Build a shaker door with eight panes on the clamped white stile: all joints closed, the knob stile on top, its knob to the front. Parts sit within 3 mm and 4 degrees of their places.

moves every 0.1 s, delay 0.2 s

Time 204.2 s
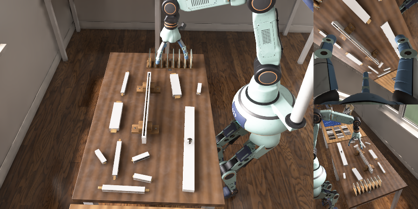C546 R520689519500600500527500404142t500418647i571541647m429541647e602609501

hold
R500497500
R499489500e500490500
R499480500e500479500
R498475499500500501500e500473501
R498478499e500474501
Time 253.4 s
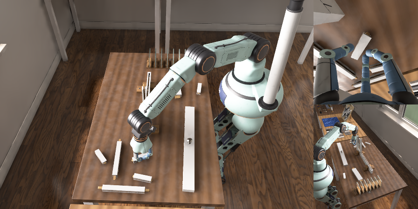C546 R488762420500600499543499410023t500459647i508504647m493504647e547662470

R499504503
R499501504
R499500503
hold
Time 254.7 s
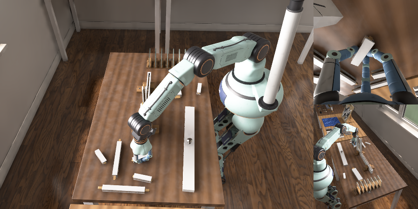C546 R487766421499600499543499409015t500472648i508506647m493506647e546663471

Rt500515493i496491497m502491497
Rt500514493i496488495m502488495
Rt500512493i497487494m503486494
hold
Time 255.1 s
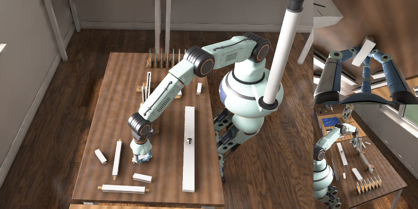C546 R487766421499600499543499410014t500475647i507507648m492507648e546663471

hold
R500490500
R501479499500500501500
R507472494498503506500
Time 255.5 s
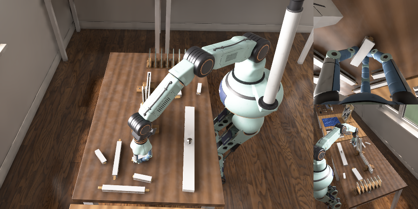C546 R487765421500600499543499409013t500473646i507504646m492504646e546662471

R516470489495508510500
R523472490490516510500
R525477495485522507500
R523481500482524504500
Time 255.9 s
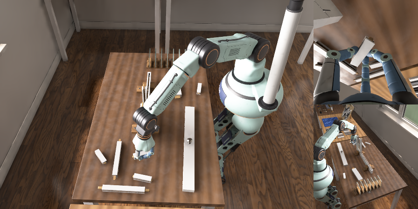C546 R491754418489599494535498406013t500472646i507504646m492504646e553643472

R519485505482525501500
R515488508483526500500
R512490511483526500500
R510491513483526500500
